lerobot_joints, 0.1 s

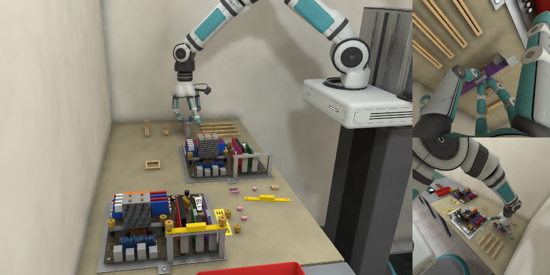R joints 24 42 93 6 47 -26, 591 -211 866, 0 8 -100, 100 -3 0, 20, tips 0 -18 147, 112 -36 130, 11 14 146, -10 15 146, -113 -36 129. Torso joints 673. Base. Camera 760 1122 1332, -17 -91 -38, -98 18 1
{"j1.pos": 23.7, "j2.pos": 41.9, "j3.pos": 93.2, "j4.pos": 6.2, "j5.pos": 46.9, "j6.pos": -26.4, "grip.pos": 12, "thumb_x.pos": 0.0, "thumb_y.pos": -17.5, "thumb_z.pos": 146.6, "index_x.pos": 111.6, "index_y.pos": -36.2, "index_z.pos": 130.4, "middle_x.pos": 10.6, "middle_y.pos": 14.5, "middle_z.pos": 146.4, "ring_x.pos": -10.3, "ring_y.pos": 14.7, "ring_z.pos": 146.5, "little_x.pos": -112.7, "little_y.pos": -36.5, "little_z.pos": 129.2, "t1.pos": 672.6, "forward.pos": 0.0, "left.pos": 0.0, "turn_left.pos": 0.0}

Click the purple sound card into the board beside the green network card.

{"j1.pos": 23.7, "j2.pos": 41.9, "j3.pos": 93.3, "j4.pos": 6.2, "j5.pos": 46.9, "j6.pos": -26.4, "grip.pos": 6, "thumb_x.pos": 0.0, "thumb_y.pos": -12.4, "thumb_z.pos": 146.6, "index_x.pos": 112.6, "index_y.pos": -37.1, "index_z.pos": 129.4, "middle_x.pos": 7.6, "middle_y.pos": 10.5, "middle_z.pos": 146.4, "ring_x.pos": -7.3, "ring_y.pos": 10.7, "ring_z.pos": 146.5, "little_x.pos": -113.3, "little_y.pos": -36.7, "little_z.pos": 128.9, "t1.pos": 672.7, "forward.pos": -0.1, "left.pos": 0.0, "turn_left.pos": 0.0}
